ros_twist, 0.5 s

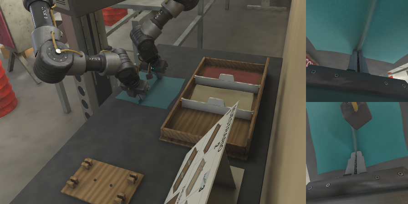R 336 -67 20, -15 44 -88, 95 31 -1, 2. L 279 109 20, -15 45 -88, -95 -31 0, 2. Base. Camera 1124 -744 734, -59 56 -58, 72 69 -7

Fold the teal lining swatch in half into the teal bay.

right_twist: {linear: {x: 0.015, y: 0.008, z: 0.193}, angular: {x: 0.00, y: 0.00, z: 0.00}}
right_gripper: {position: 0.005}
left_twist: {linear: {x: 0.017, y: 0.003, z: 0.191}, angular: {x: 0.00, y: 0.00, z: 0.00}}
left_gripper: {position: 0.005}
cmd_vel: {linear: {x: 0.000, y: 0.000}, angular: {z: 0.000}}
